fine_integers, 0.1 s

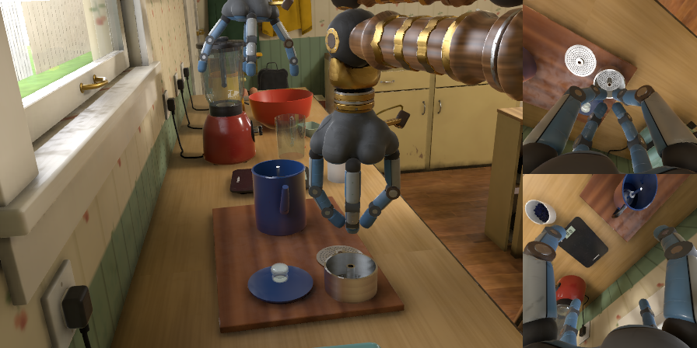R 702 -258 333, 11 12 -99, 99 1 11, 195, tips 0 -110 179, 109 0 179, 0 109 179, -109 0 179. L 561 217 150, 0 0 -100, -97 24 0, 21, tips 0 20 179, 20 0 179, 0 -21 179, -20 0 179. Camera 733 933 504, -4 -94 -35, -100 6 -6
70213,-25794,33339,-21964,-22266,-2480,19540,0,-10956,17894,10937,2,17900,2,10937,17900,-10936,3,17900,56130,21681,14992,-19312,24737,1,2103,0,1986,17879,2029,-35,17893,-4,-2077,17918,-2019,-29,17929

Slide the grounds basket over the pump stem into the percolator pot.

70213,-25803,33334,-21969,-22271,-2490,19540,0,-10955,17894,10935,2,17901,2,10935,17900,-10935,3,17900,56231,21656,12884,-19309,24734,7,2121,0,1982,17882,2017,-35,17894,-4,-2108,17885,-2009,-29,17931
